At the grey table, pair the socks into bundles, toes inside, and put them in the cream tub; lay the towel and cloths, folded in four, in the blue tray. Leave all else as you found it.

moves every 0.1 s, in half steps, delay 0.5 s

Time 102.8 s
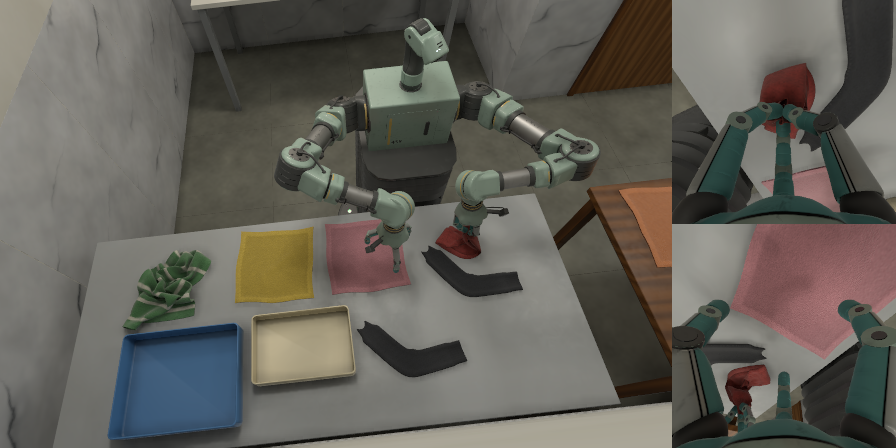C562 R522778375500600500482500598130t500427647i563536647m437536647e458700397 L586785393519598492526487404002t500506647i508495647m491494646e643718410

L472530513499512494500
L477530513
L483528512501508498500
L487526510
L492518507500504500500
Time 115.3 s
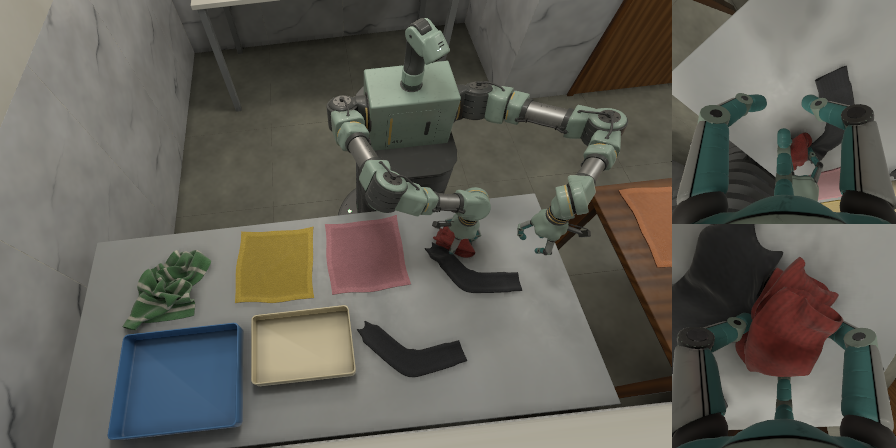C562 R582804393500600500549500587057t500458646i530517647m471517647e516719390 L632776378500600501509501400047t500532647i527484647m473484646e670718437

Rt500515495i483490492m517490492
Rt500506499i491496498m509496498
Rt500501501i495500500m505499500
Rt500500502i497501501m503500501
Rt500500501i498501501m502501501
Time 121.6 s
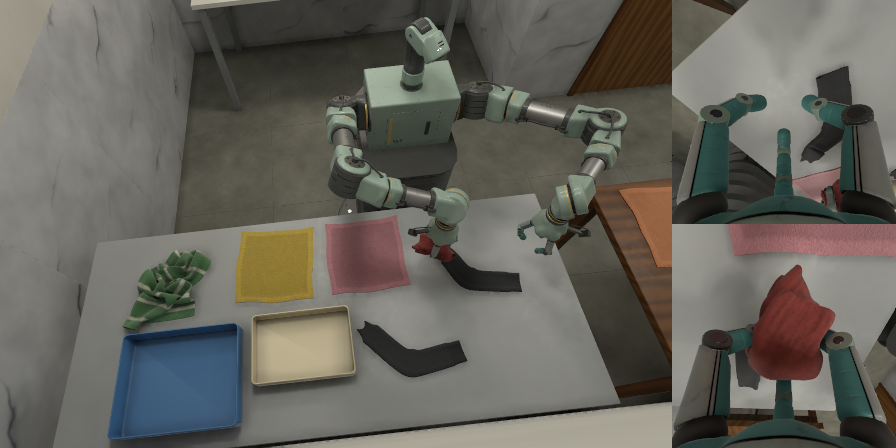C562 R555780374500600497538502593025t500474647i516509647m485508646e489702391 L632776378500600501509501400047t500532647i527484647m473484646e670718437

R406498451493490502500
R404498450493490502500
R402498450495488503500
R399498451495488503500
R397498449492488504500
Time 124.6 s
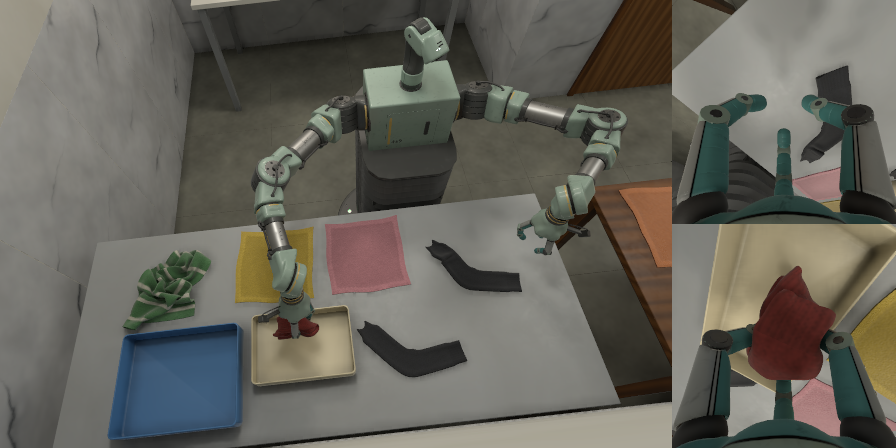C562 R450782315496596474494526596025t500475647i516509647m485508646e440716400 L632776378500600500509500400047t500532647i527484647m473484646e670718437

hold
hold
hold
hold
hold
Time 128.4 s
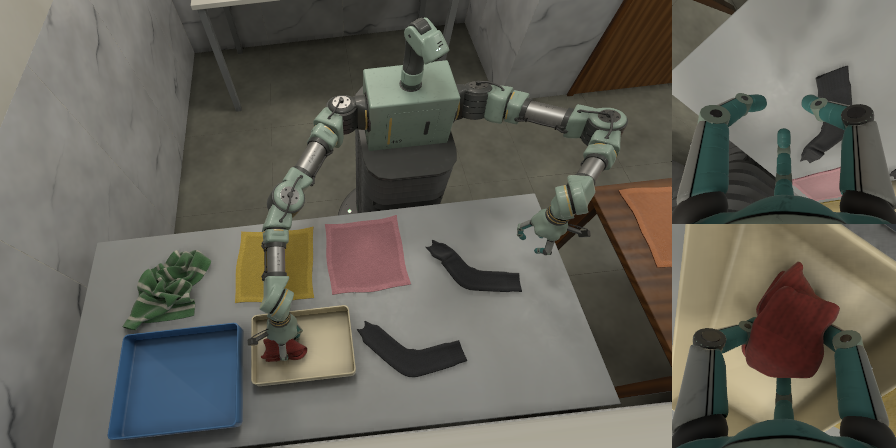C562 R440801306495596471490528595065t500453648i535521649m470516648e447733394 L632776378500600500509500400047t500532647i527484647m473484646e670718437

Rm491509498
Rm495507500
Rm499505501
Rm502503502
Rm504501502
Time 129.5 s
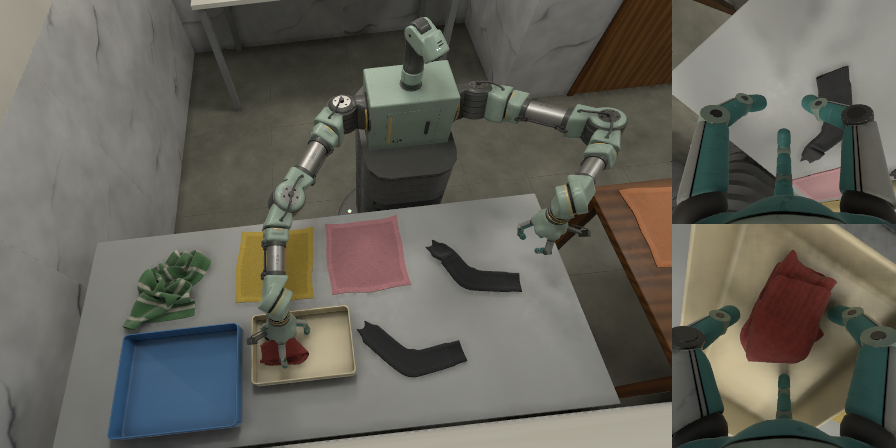C562 R441800307497596472491528596116t500438646i554531647m436537644e447733393 L632776378500600500509500400047t500532647i527484647m473484646e670718437

Rm513494502
R494506501m513494502
Rm512495501
R494504501m509496501
hold
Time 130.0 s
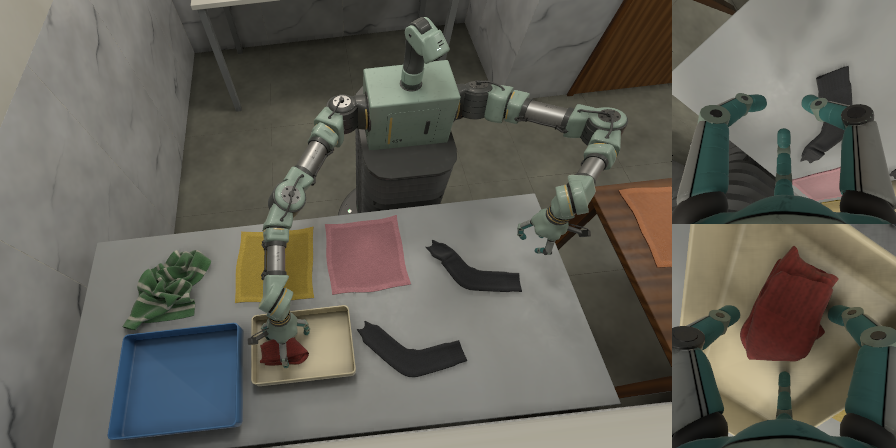C562 R442800307497596472491527596112t500438647i554531647m441535646e448733393 L632776378500600500509500400047t500532647i527484647m473484646e670718437

R495502503m504499501
Rm502500501
Rm501500501
R498502503m500501501
Rm499502500
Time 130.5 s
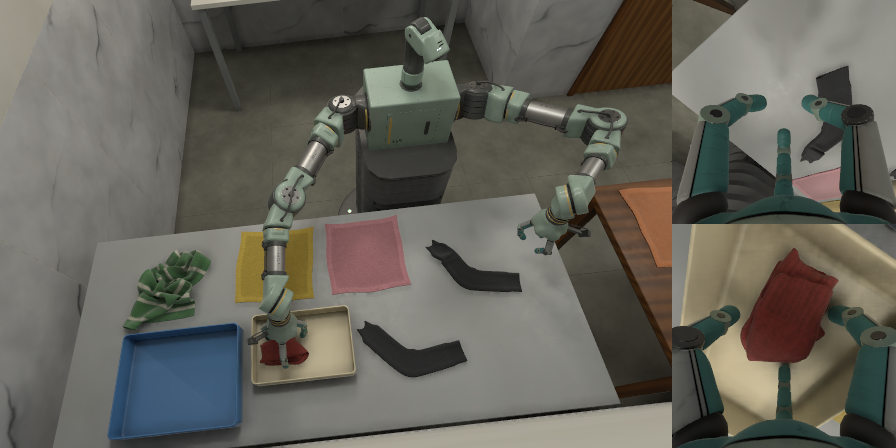C562 R441800307496596472491528596104t500438647i554531647m451529647e448733393 L632776378500600501509501400047t500532647i527484647m473484646e670718437

R499502504m498502500
R499500504m497502500
Rm496503500
Rm495503500
hold
Rm494503499
R501500506m494504499
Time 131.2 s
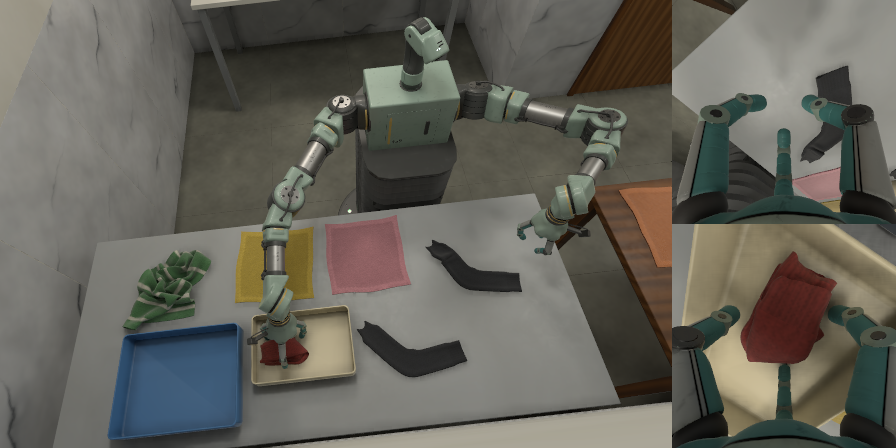C562 R441800307495596472491528596104t500438647i554531647m451529647e447732393 L632776378500600500509500400047t500532647i527484647m473484646e670718437

hold
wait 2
R499484504
R501468506
R501454506m499501500
R501446506m502499500
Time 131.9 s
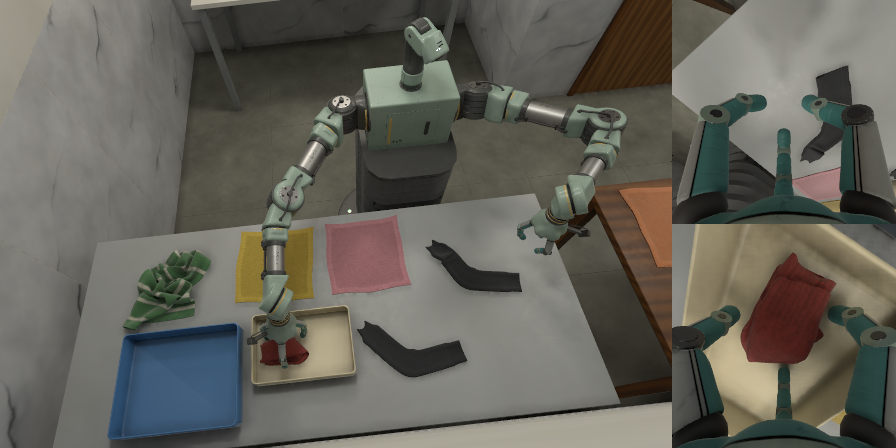C562 R441800307495596471491528596108t500438646i554531647m446531647e447732394 L632776378500600501509500400047t500532647i527484647m473484646e670718437

R499446507m502498500
R501446508m502498500
R503448510501500498500
R507448513504500498500
R512448517506500499500
R519448521506500499500
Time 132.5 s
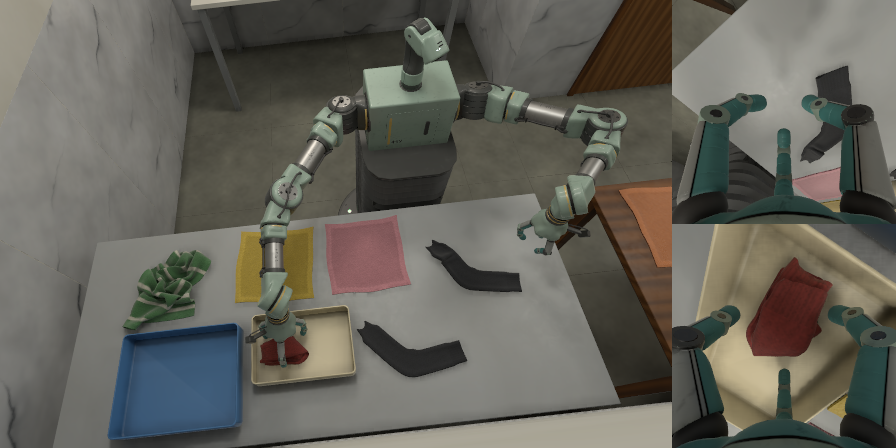C562 R441794307495596471490528595109t500438647i554531647m445533646e446727394 L632776378500600501509501400047t500532647i527484647m473484646e670718437

R526450525506500499500
R526452528506500499500
R520464523
hold
hold
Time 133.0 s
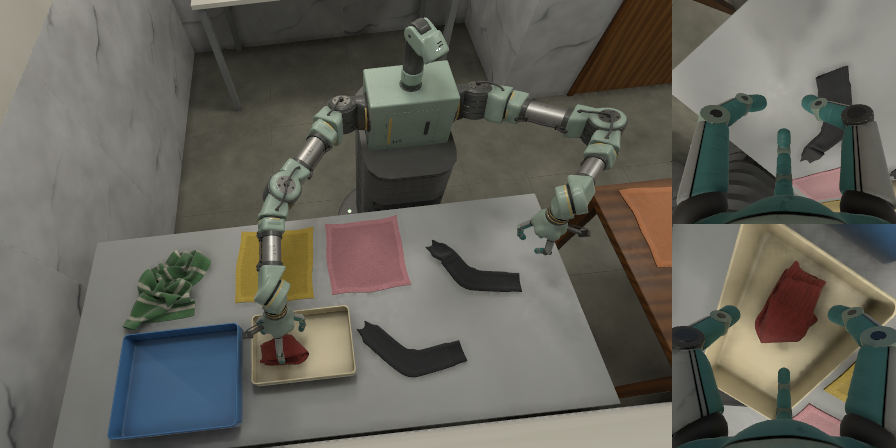C562 R442784308495596473491526596108t500438647i554531647m446531646e446721395 L632776378500600501509501400047t500532647i527484647m473484646e670718437

hold
hold
R528498510501504498500t500503500i496498500m504498500 L479498481496500499500
R556498513505508497500t500511500i489494500m511494500e526488493 L459498458493500499500
R579498516505512497500t500511500m511494500 L442498441488500499500
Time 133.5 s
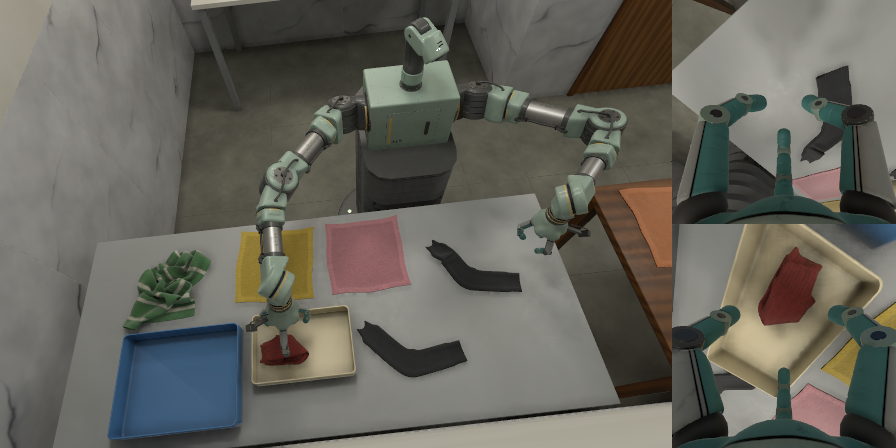C562 R446777312496597476491524597108t500438646i554531647m446531646e445716397 L632776378500600500509500400047t500532647i527484647m473484646e670718437

R586498517507512495500t500509500i490494500m511494500 L437500435488500499500
R586496517507514495500t500505500i490494500m511494500 L434500432487500500500
R583496517507514495500t500503500i490494500m510494500 L434500432487500500500
R580496518507514495500t500504500i490494500m510494500 L434500432487500500500
R579496516507514495500t500511500i490494500m510494500 L435502434486500499500
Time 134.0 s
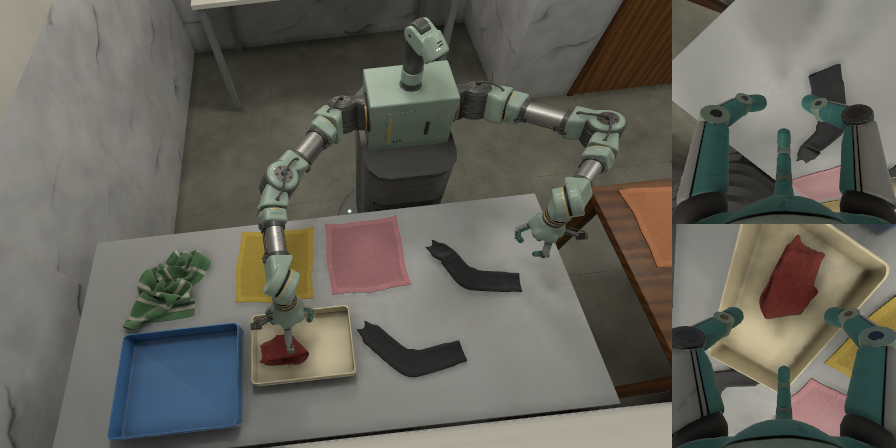C562 R452777313496597478494522597090t500447647i546526647m454527646e446714397 L627776373501600498509498400047t500532647i527484647m473484646e667718432

R574498516507514495500t500512500i491495500m509495500 L435502434486500499500
R573498514507514495500t500512500i496497500m504497500 L437502435486500499500
R568498513505514494500t500502500 L437502435488500499500
R565498511505514494500t500506498i491495497m509495497 L437502435488500499500
R560496512507514495500t500503500i498499500m501499500 L437504435487500500500
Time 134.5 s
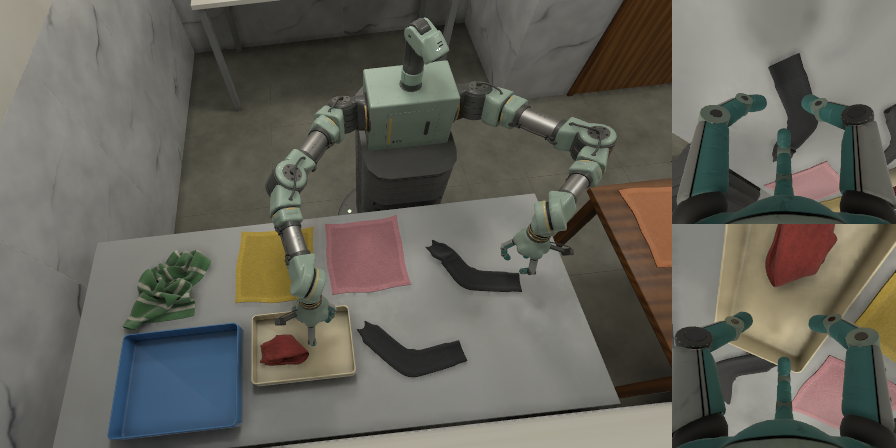C562 R468777316497598482504518598063t500455647i532518647m468519647e452712395 L615776359501599490509490401047t500532647i527484647m473484646e657719421

R558498510505514497500t500504500 L437504435487500500500
R554496509505514497500t500503501i503502501 L438504436486500499500
R551498510505514497500t500507498i492495497m509495497 L438504436486500499500
R547500509505514497500t500501500i501501500m500501500 L438506436486500499500
R545504508504514495500 L438510436484500498500
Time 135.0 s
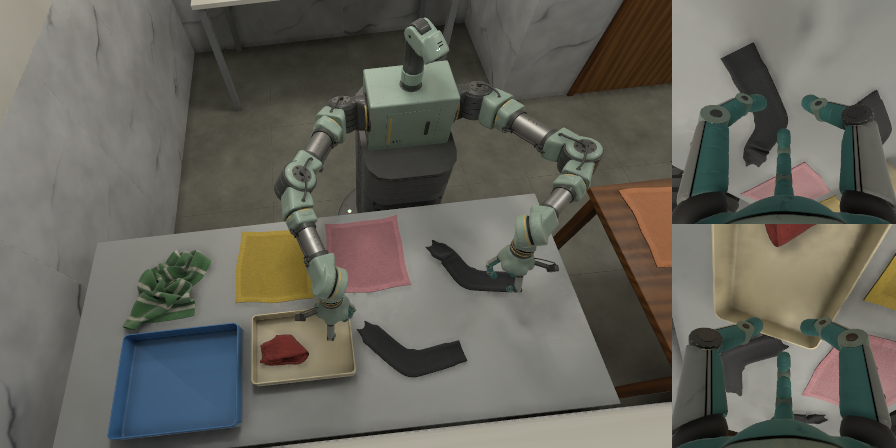C562 R482777317499599486514514598041t500467646i523513645m477513645e458711392 L602777345502598482509482402047t500532647i527484647m473484646e645720411

R542510505502512497500 L440514437483500499500
R541514507501512498500 L440518437481500498500
R539522505503512500500 L442522438481500498500
R538528504503512500500 L442526438481500498500
R535534504503512500500 L442530438483500499500
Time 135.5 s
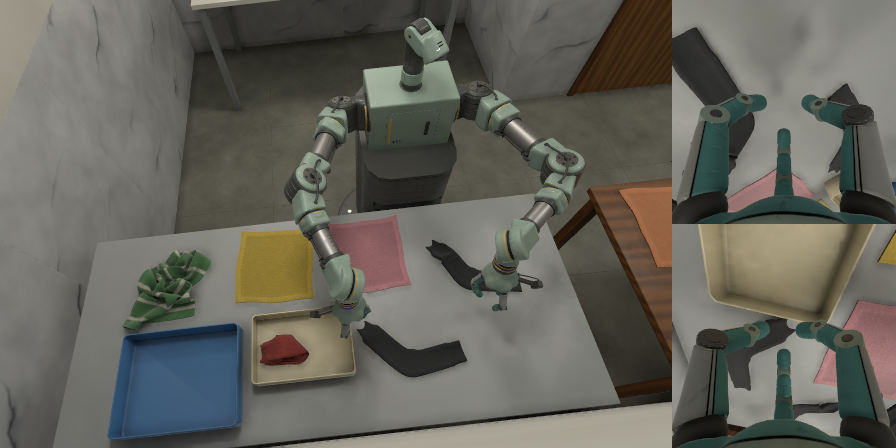C562 R492777319501599490524510597039t500471646i523513646m477514646e465711390 L590779332502596473509473404047t500532647i527484647m473484646e632722403

R533538503501512498500 L442534438483500499500
R529540502501514498500 L443538440481500498500
R527544501501514498500 L442540441481500498500
R524546501501514498500 L443542443481500498500
R523546500501512498500 L447540445483500499500
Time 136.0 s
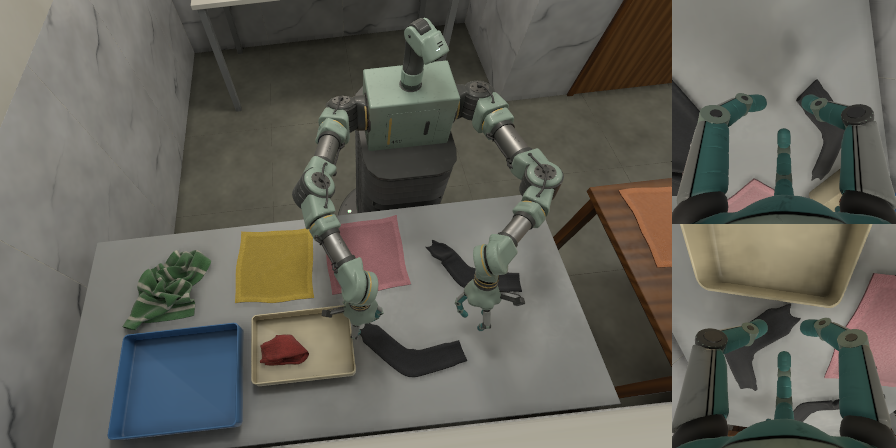C562 R499782319501600492532508595044t500470646i526515646m475515646e470714388 L579784319504593462509462408047t500532647i527484647m473484646e619727398

R516534502 L461530462486500499500
R509518502
R503504502500502500500
R502498504
L502496504
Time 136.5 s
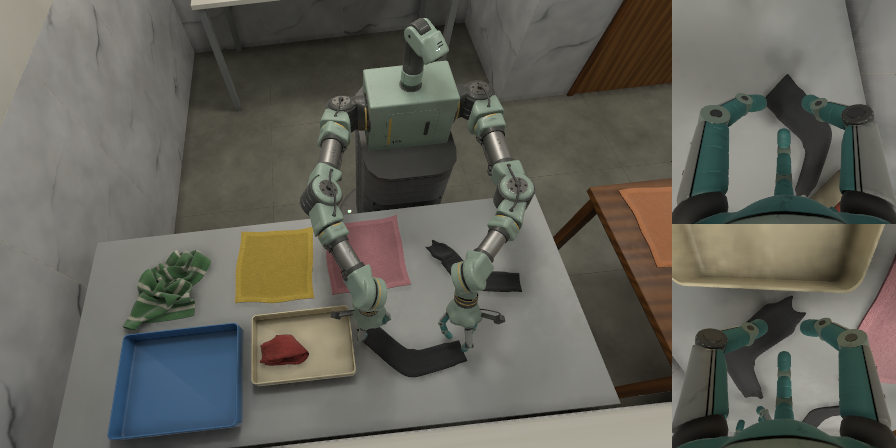C562 R504791318501600493540506591044t500470646i526515646m475515646e474720386 L567792306505588452508452413047t500532647i527484647m473484646e602736395

hold
hold
R500514503 L502508501
R500530503 L501520498
R500540503 L501530498
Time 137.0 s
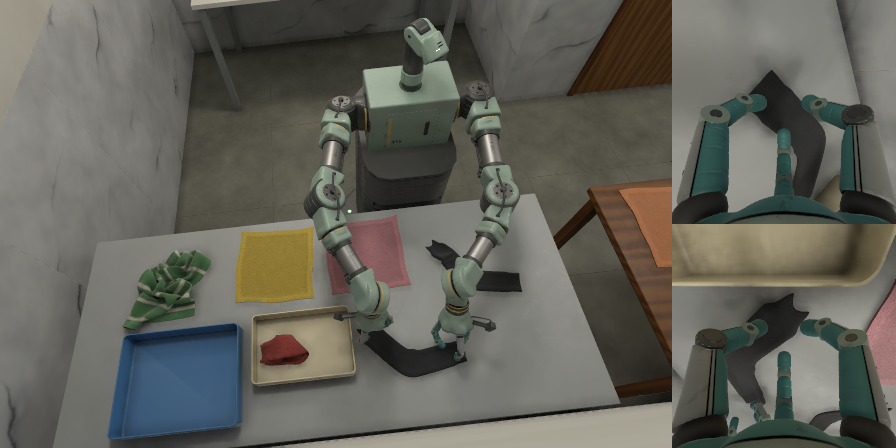C562 R505794318501600493542506591044t500470646i526515646m475515646e476722386 L564794303505586449508448415047t500532647i527484647m473484646e597738394

R499540504 L501530498
R499534504 L502526501
R499528504 L502522504
R501522506 L501518506
R502516504 L502516507
R502510504
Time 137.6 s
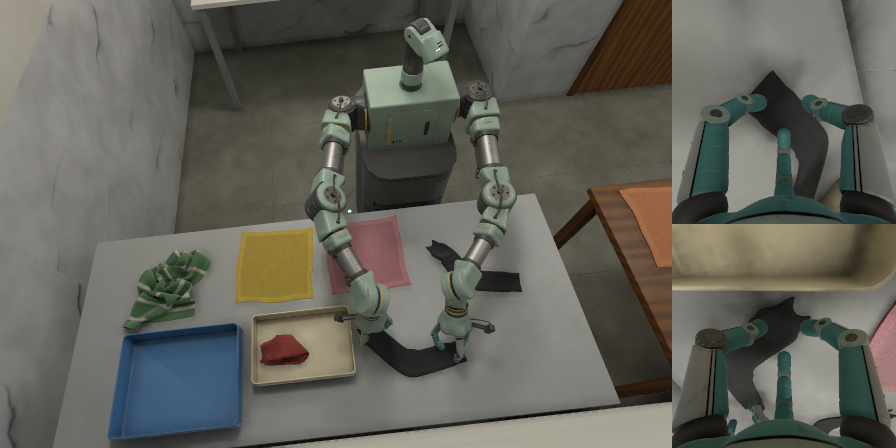C562 R505799318501600493542506591044t500470646i526515646m475515646e476725385 L564798302505586449508449415047t500532647i527484647m473484646e595741394

hold
hold
L502502504i501498500
hold
Ri501501501 Li501497500m499498501
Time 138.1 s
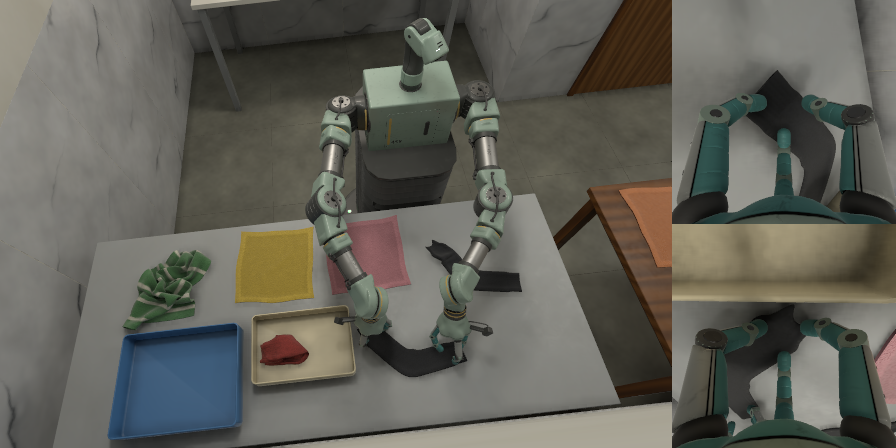C562 R505804318501600493542506591043t500470646i525515646m475515646e476728385 L564802302505586448508448415046t500532647i527485647m473485646e594743395

Rt500503500i498499501m503498500 L502502504t500496500i497500500m503500501
Rt500504500i497498501 Lt500495500i496501501m504501501
R502502504t500504500m503498500 L499504504t500495500i496501500
R503502502t500504500i497498500m503498500 Lt500495500i496502500m504501500
R505502504t500504500i497498500m503498500 L498504503t500495500i496502500m505502500
Rt500504500m504498500 Lt500495500i496501500
Rt500504500i497499501m504498500 L498502503t500495500i496501501m504501501
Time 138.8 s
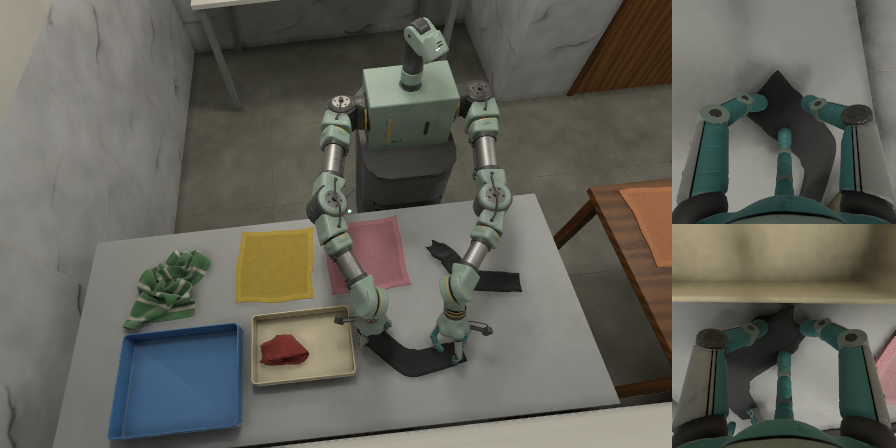C562 R505804318501600493542506591039t500472646i524514646m476514646e477729385 L564802302505586449508448415041t500529647i525486646m475487646e594743395

R503500502t500504500i498499501m504498500 L498502506t500495500i496501501m504501501
R503500502t500504500i498499501m504498500 L498502506t500495500i496501501m504501501
R505502504t500504500i497499501m504498500 L498504506t500495500i495501500m505502500
R505502504t500504500i497499501m504498500 Lt500495500i495502500m505502500
Rt500504500i497499500m504498500 L499502504t500495500i495502500m505502500
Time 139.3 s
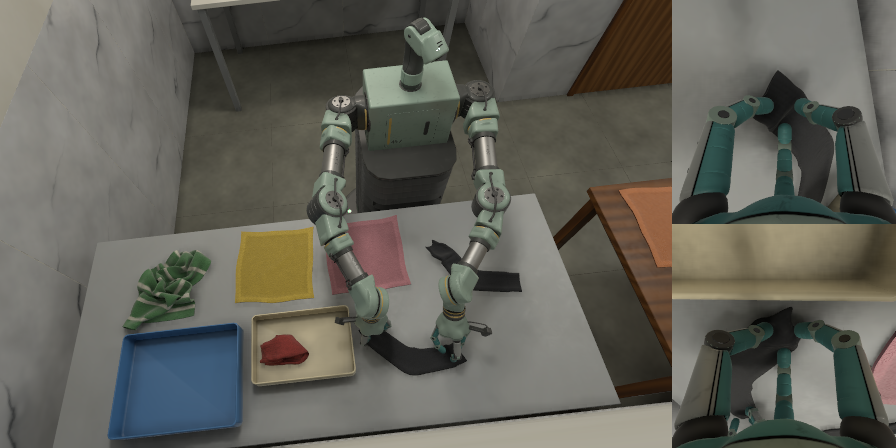C562 R506804318501600493542506591028t500478646i519510645m481511646e477729385 L564803301505586449508448415027t500521647i519490646m481490646e592744395

Rt500504500i497498500m504497500 L499502504t500495500i496501500m504501500
R503502502t500504500i497498501m504497500 L498502503t500495500i496501500m505501500
Rt500504500m504498500 Lt500495500i496501500m504501500
R503502505t500504500i497498500m504498500 L498502506t500495500i496501501m504501501
R503502505t500505500i496498500m504498500 L498502506t500494499i496501500m504502500
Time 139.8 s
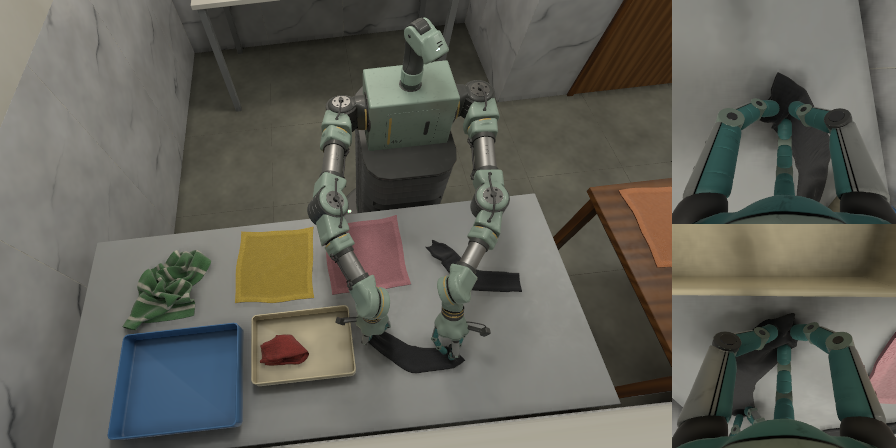C562 R506804318501600493542506591017t500484646i514508646m486509646e477729385 L563803301505586448508448415011t500513647i513494646m488494646e592744395

Rt500505500i496498500m504498500 L498504506t500494499i495502500m505502500
R503502502t500505500i496498500m504498500 Lt500496499i498500499m506502499
Rt500502500i495498500m505497500 Lt500498498m507503499
R502504504t500501499i496498499m506496499 L499506504t500495498i496501498m504501498
Rt500509496i491495495m509495495 Lt500486493i483507491m515507490
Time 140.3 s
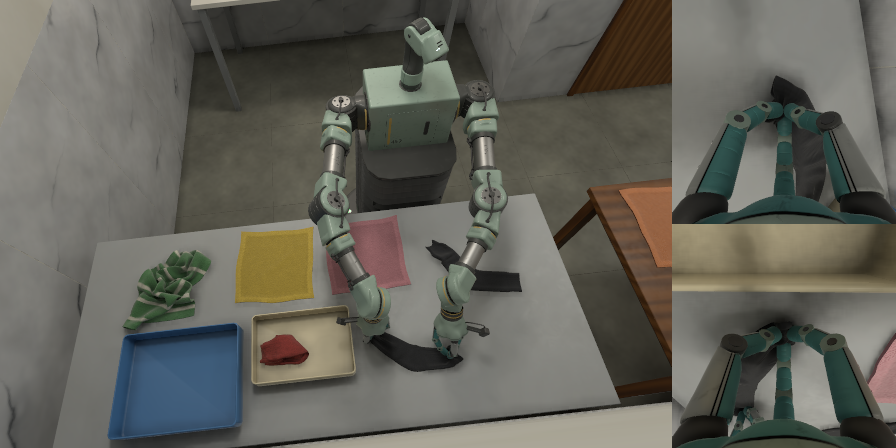C562 R507804318501600493542506591006t500489647i511505646m490505647e478729385 L562803301505585448508448415002t500508648i509496647m492496647e591744395

Rt500520489i479489485m521488484 Lt500477486i472513481m526513479
Rt500528482i469483474m531483473 Lt500471480i465518471m533517470
Rt500530480i467482471m533481470 Lm533517470
hold
hold
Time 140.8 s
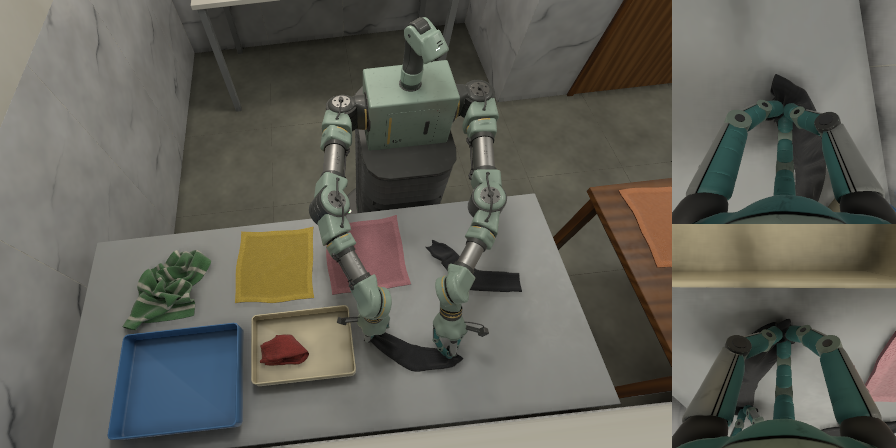C562 R507804318501600493542506591004t500489648i510504648m492504648e478729385 L562803301505585448508448415001t500507648i510497647m493498648e590745395

Rt500528481
R501498506 L501498506
R501490506 L501490506
R502480507 L501482508
R501472508 L501472511
R504464511 L502464514
R506460512 L502460514
R508458512 L503460515
R510458513 L500460516
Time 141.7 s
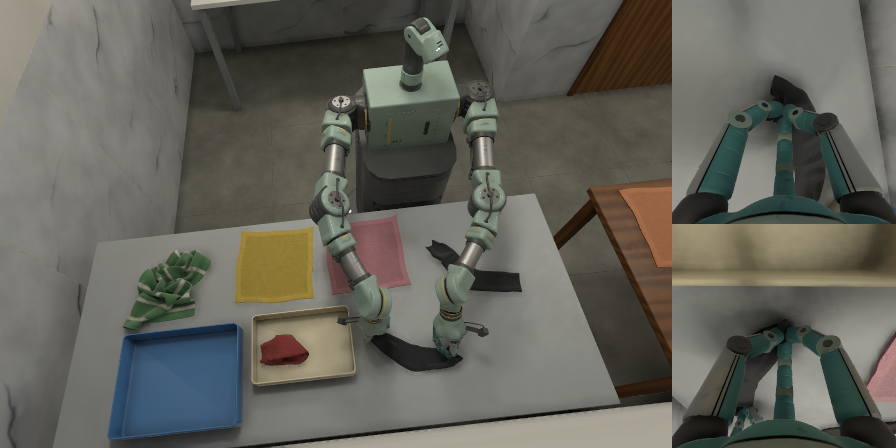C562 R507804317501600493542506591003t500492647i509505647m493506647e478728385 L562803301505586449508448415000t500506647i510496647m494498647e590744395

R512458514502502501500 L502458517504502501500
R515456520 L505456519510504500500
R521454525504504501500 L514452524516504500500
R526450531506506499500 L522450527518506499500
R533448539507506501500 L531448532521506499500
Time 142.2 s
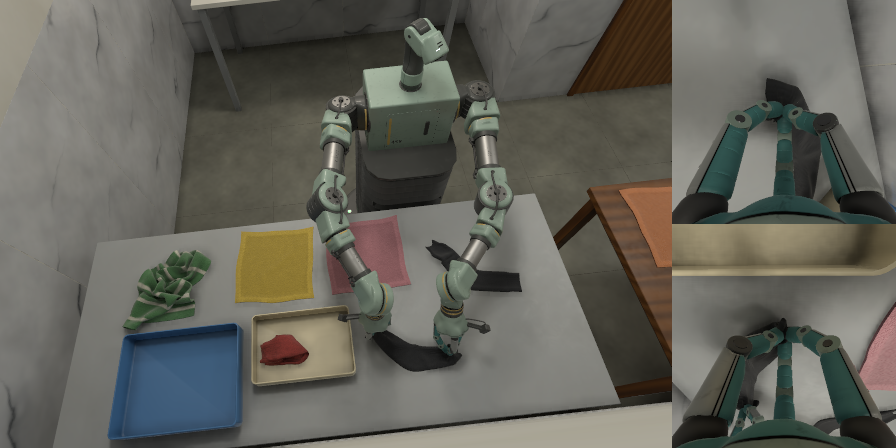C562 R508797319501600493542506591002t500492647i509505647m493506647e477723386 L562797303505586449508448415000t500506647i510496647m494498647e595739394

R539446544507506501500 L540446537523506500500
R544444550507506501500 L547444540523506500500
R549442554507506501500 L552442544521506499500
R541450548504506501500 L545452540518504499500
R527466534504504501500 L530468529
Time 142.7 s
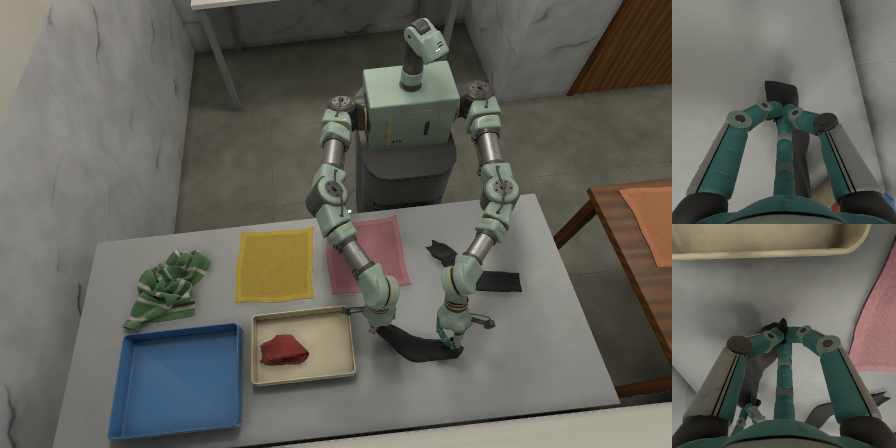C562 R512789322501600495544504590002t500492647i509505647m493506647e477717387 L564789306504589455506455411000t500506647i510496647m494498647e597733394

hold
R504494508
R502498504
hold
hold
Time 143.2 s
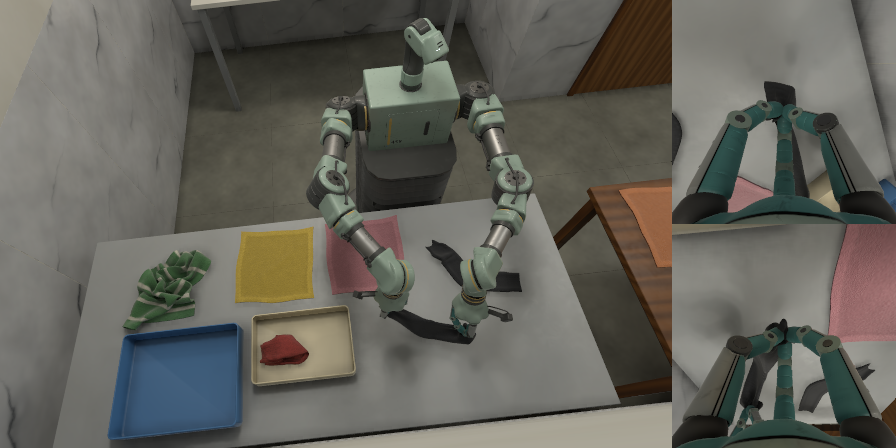C562 R520779331500600499548501588002t500492647i509505647m493506647e479709389 L572779313503595468502468405000t500506647i510496647m494498647e603725395

L501496506
hold
L502496507
L502496507
hold
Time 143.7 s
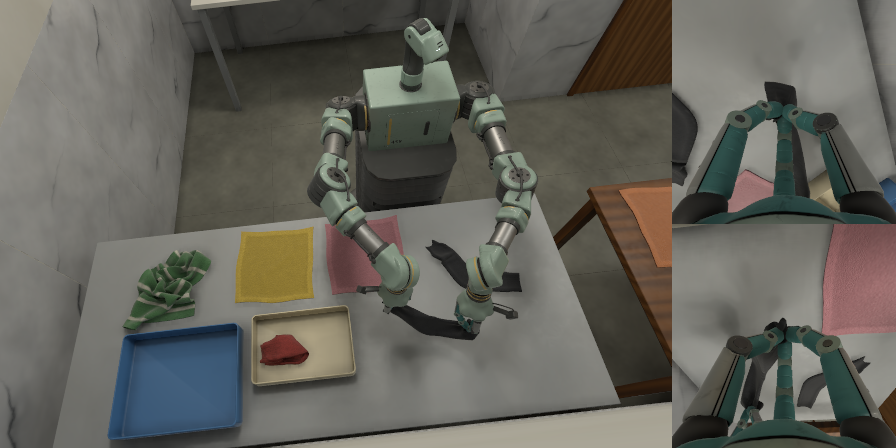C562 R521778332500600501548499588002t500492647i509505647m493506647e479709389 L573778314503595470502470405000t500506647i510496647m494498647e604724396

hold
hold
hold
hold
hold
hold
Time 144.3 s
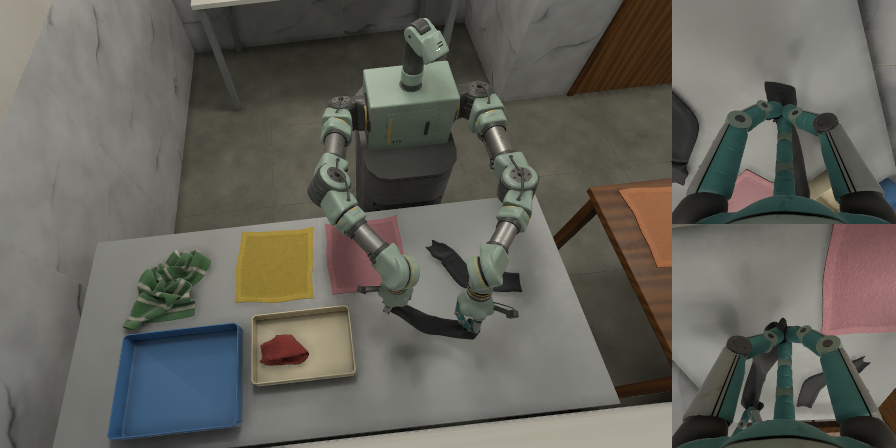C562 R521778332500600501548499588002t500492647i509505647m493506647e479709389 L574778315503595470502470405000t500506647i510496647m494498647e605724396

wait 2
R526498525498502499500 L522496517502504501500
R551498548498506499500 L545496530504506501500
R570496566500508500500 L563496542507508501500
R578496572499508502500 L568498546509508502500
R575498572500508500500 L568498546509508502500
R572500570500508500500 L564500545509508502500
R566500568500508500500 L559500544510510500500
R563500565500508500500e536488503 L554500545510510500500
R560500563500508500500 L552500544510508500500
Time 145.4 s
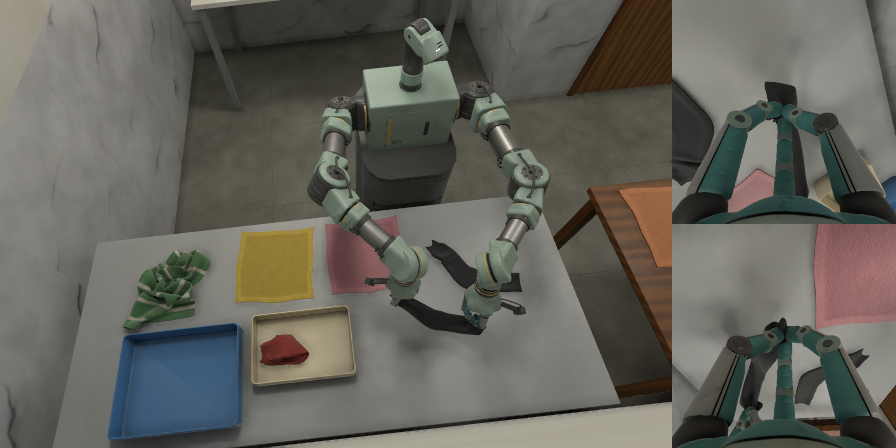C562 R530778340500600500551500586002t500492647i509505647m493506647e480706389 L581778320502596472499472404000t500506647i510496647m494497647e615723398

R556500562501508498500 L549500544510508500500
R551502558501508498500 L546502544510508500500
R545502556501510498500 L542502543510508500500
R542504553500510500500 L538502543510508500500
R537504553500508500500 L535502540510508500500
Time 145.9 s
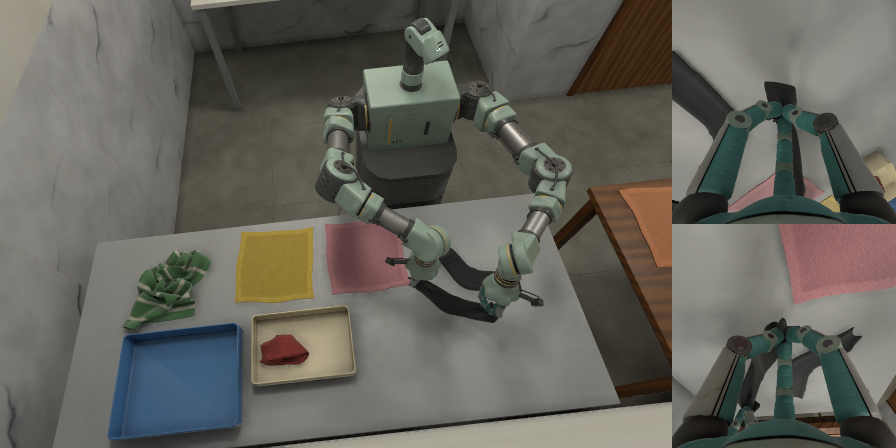C562 R543778352500600500556500583002t500492647i509505647m493506647e486703390 L593778328500598478493478403000t500506647i510496647m494497647e629722402

R532506550500506500500 L531506542
R528510548 L528510542504504501500
R524516544 L525516543
R521522542 L521522542
R519528541 L519526541
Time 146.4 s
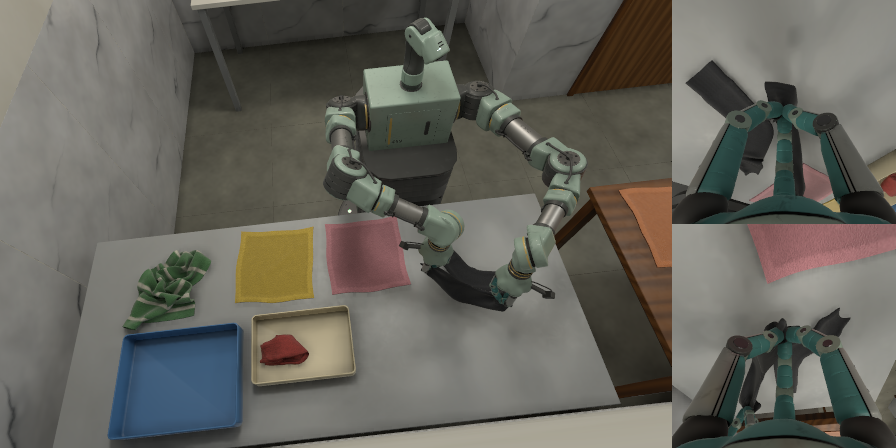C562 R553779363500600500561500580002t500492647i509505647m493506647e490702391 L601779336498599485488485402000t500506647i510496647m494497647e638721406

R517530539 L519528541
R517530539 L517530539
R517530539 L519530541
R519532538 L519532541
R519534538 L517532539
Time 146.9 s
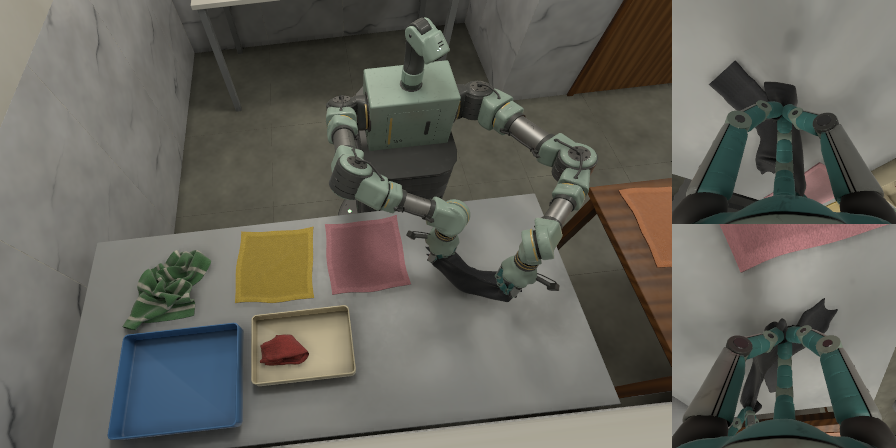C562 R558783371500600500562500579002t500492647i509505647m493506647e494703391 L607783344498599487486486402000t500506647i510496647m494497647e646723411

R517534534 L516534535
R514534531 L514534531
R510534526 L512532527
R508532522 L510530523
R507530521 L508530519
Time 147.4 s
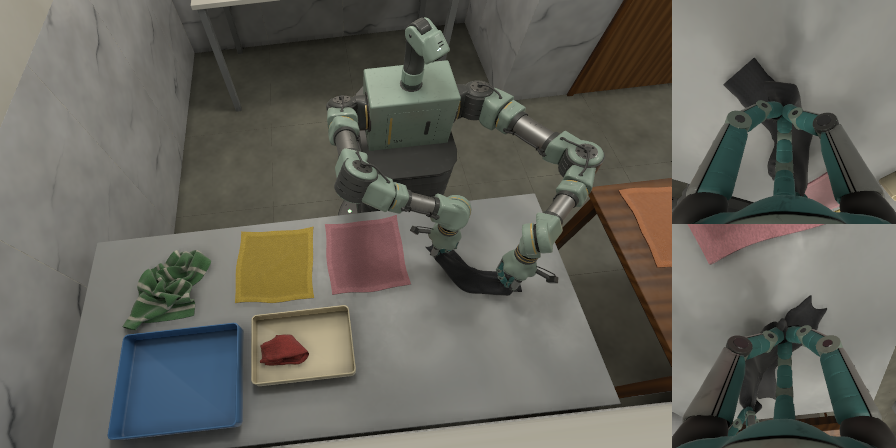C562 R562789378500600500562500579002t500492647i509505647m492506647e497706390 L611789351498599487486486402000t500506647i510496647m494497647e653727416

R506528518 L505530517
R504528514 L504528514
R503526510 L504526511
R502518507
hold
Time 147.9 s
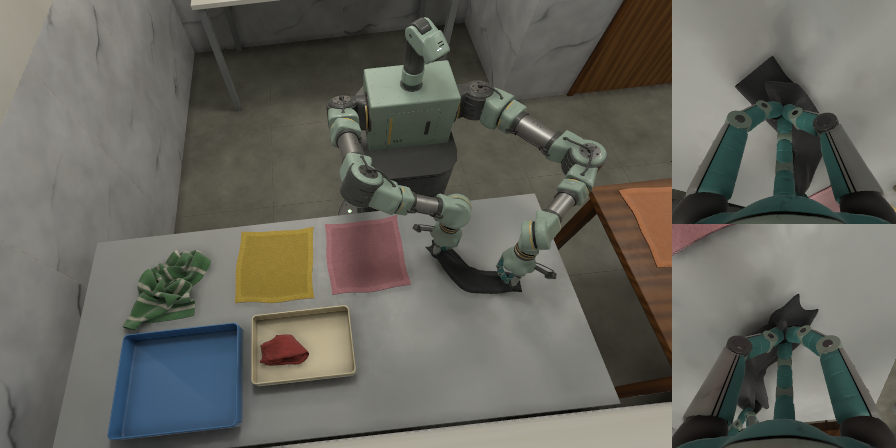C562 R565796383500600500562500579002t500492647i509505647m492506647e500710389 L613796356498599487486486402000t500506647i510496647m494497647e658731419

hold
hold
hold
hold
hold
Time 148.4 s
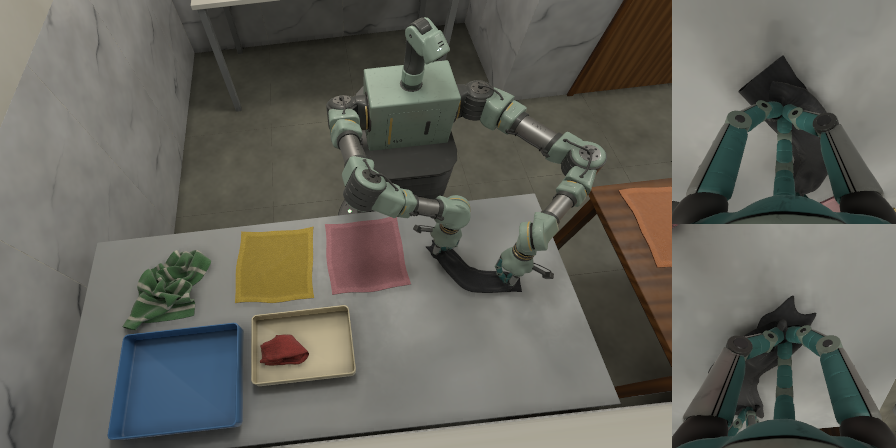C562 R566801385500600500562500579002t500492647i509505647m492506647e502713388 L614801357498599487486486402000t500506647i510496647m494497647e659734420

R494498501 L496498499
hold
hold
R497498500 L497498500
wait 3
R497498510 L506498505
R494498518i468482472m532480471 L512498507t500473481i466518472m532518471
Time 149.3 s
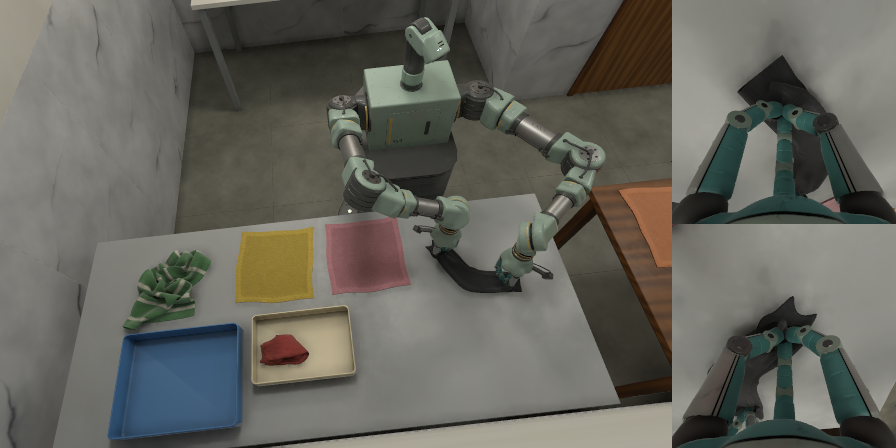C562 R566801385500600500562500579002t500492647i509505647m492506647e502713388 L614801357498599487486486402000t500506647i510496647m494497647e658734420

R494496518t500517488i478488482m521486481 L515498507t500485488i477512482m521511481
R494496513t500494497i500500495m499499495 Lt500508497i500499495m497498495
R494496508t500478499i517510499m482509499 L506496502t500525499i517489499m480487499
R493498505t500475500i520512500m479512500 L504496501t500528501i520486501m476484501
Ri520512502m479512502 L504496498t500521501i520487502m478486502
R495498503t500493501i509506502m491506501 Lt500507500i509494501m490494501
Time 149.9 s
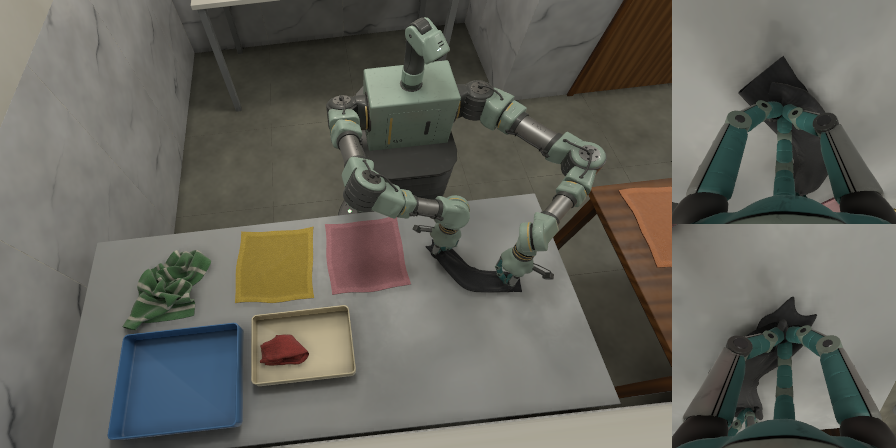C562 R565802386500600500562500579002t500492647i509505647m492506647e501713388 L615801357498599487486486402000t500506647i510496647m494497647e659734421

R495498503i502501501m498501501 L503496500
R495498503 L503498500t500499500i498501500m503501500
R495498503t500501500 L503498500t500490498i487508496m514508496
R495498503 L503498500t500482494i477514490m523513490
R495498503 L503496500t500482494i478513490m522513490
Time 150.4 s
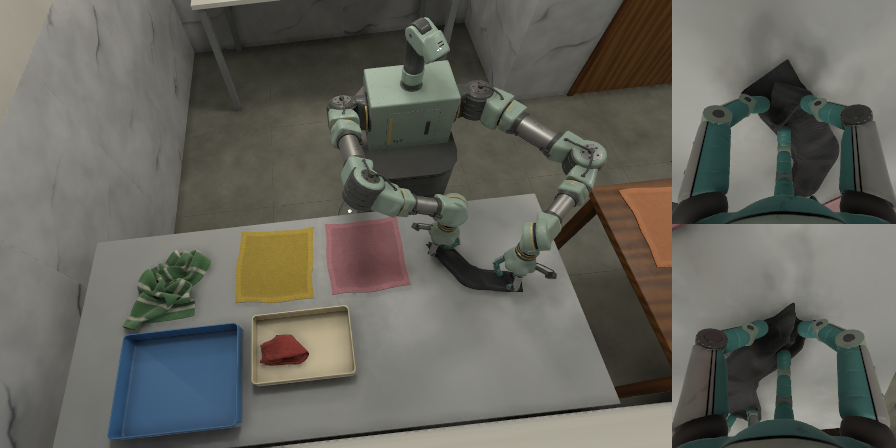C562 R565802387500600500562500579048t500467646i527516646m472516646e501713388 L617801357498599487486487402050t500534646i528484646m472484646e660734421

R495496503 L503496500t500491497i489506496m510506496
R496496505 L503496500t500499502i500500503m500500503
R496496505 L503496500t500503503i504497505m496497505
R496498505 L501496498t500503503i505497504m495497504
R495498503 L501496498i504498503m496498503
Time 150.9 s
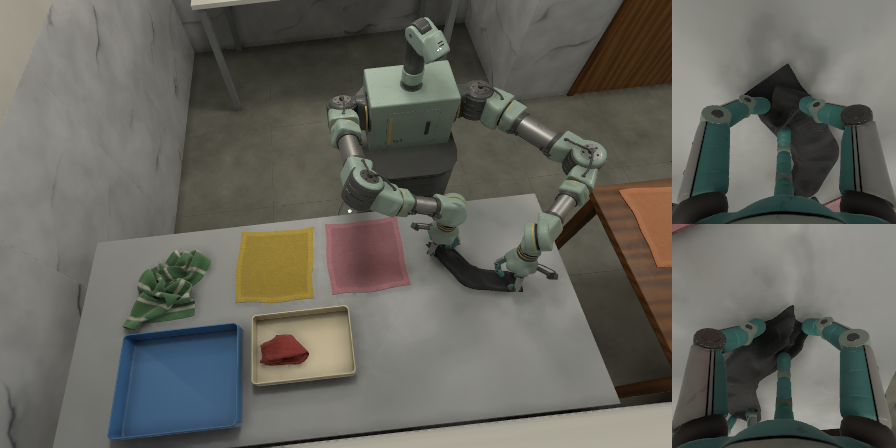C562 R564802387500600500562500579048t500468647i528516647m472516647e500713388 L618802357498599487486486402019t500521643i514492641m486492641e660734421

R495498503 L501498498i503498502
R493496505 L503496500t500501501i502498502m498499502
R493486505 L503486500t500501501i502498501m498499501
R493474505 L503474500i502499501m498499501
R495466503 L503464500
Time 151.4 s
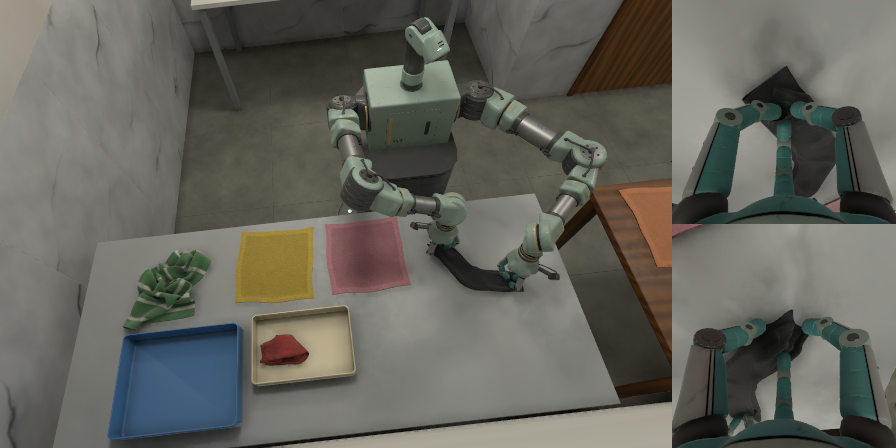C562 R564801388500600500562500579048t500468647i528516647m472516647e500712388 L619801356498599487486486402015t500518644i512493643m488493643e660734422

R495462503 L503460500t500505502i507497502m493496502
R495462503 L504460498t500513501i513493501m487492501
R495462503500498500500 L506462499i512493501m488493501
R495472503497488500500 L510468500502496501500
R493482505497474500500 L516478502502490501500
